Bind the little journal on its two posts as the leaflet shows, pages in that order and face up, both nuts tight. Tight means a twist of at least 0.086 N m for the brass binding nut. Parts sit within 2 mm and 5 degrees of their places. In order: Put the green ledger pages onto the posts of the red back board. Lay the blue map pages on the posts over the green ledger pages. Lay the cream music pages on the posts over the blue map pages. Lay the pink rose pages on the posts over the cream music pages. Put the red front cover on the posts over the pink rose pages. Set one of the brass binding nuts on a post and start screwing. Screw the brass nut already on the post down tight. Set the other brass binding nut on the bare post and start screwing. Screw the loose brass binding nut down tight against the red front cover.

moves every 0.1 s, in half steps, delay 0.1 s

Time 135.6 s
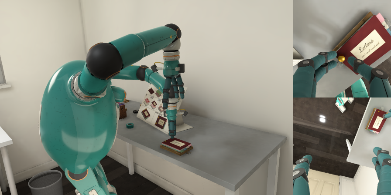C514 R521558453500600500547500588126t500425646i512574647m488574647e472515399 L529625529500600500498500400022t500521645i512481647m488481647e494550593

L503502503502386500500
L501500502502388500500
L500500502500388500500
L500502502500386500500
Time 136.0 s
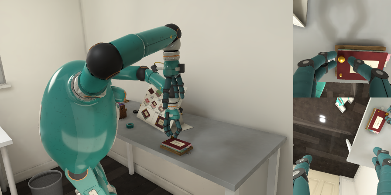C514 R521558453500600500547500588126t500425646i512574647m488574647e472515399 L529625530499600500574500433022t500521645i512481647m488481647e494551594

L497502503502388500500
L497500503502388500500
L498500501500386500500
L500502502500386500500
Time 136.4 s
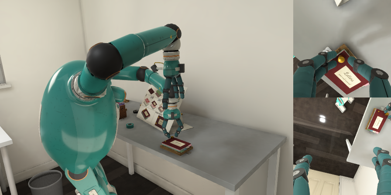C514 R521558453500600500547500588126t500425646i512574647m488574647e472515399 L529625530499600500600501510022t500521645i512481647m488481647e494552594

L500502502502386500500
L498502501502386500500
L496502499502386500500
L496500499500388500500
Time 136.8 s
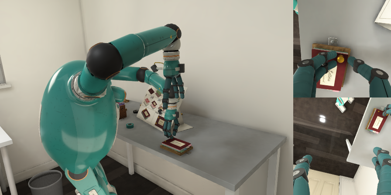C514 R521558453500600500547500588126t500425646i512574647m488574647e472515399 L528626531499600500559501581022t500521645i512481647m488481647e493553595

L496500499500386498500
L498502500502396500500
L500502498500436500500
L500500498500476500500
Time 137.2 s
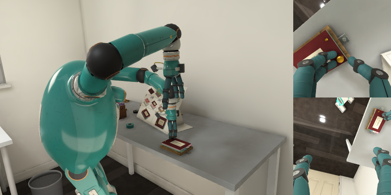C514 R521558453500600500547500588126t500425646i512574647m488574647e472515399 L528626530499600500485500599022t500521645i512481647m488481647e493554595

L500500500500496500500
hold
Lt500496500i500504500m500504500
Li500505500m500505500
Lt500496500i500505500m500505500
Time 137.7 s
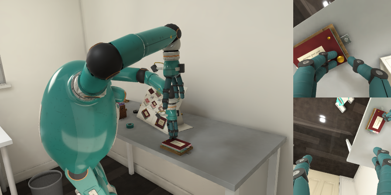C514 R521558453500600500547500588126t500425646i512574647m488574647e472515399 L528626530499600500480500598019t500519645i512482647m488483647e493555595

Lt500496500i500505500m500505500
Lt500496500i500505500m500505500
Lt500496500i500505500m500501500
Lt500496500i500505500
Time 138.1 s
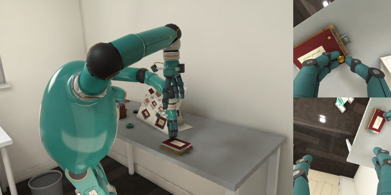C514 R521558453500600500547500588126t500425646i512574647m488574647e472515399 L528626530499600500481500598009t500514645i512488647m488487647e493555595

Lt500496500i500505500
Lt500497498i500503498m500505498
Lt500488494i500509495m500513495
Lt500480489i500516492m500519492
Li500514493
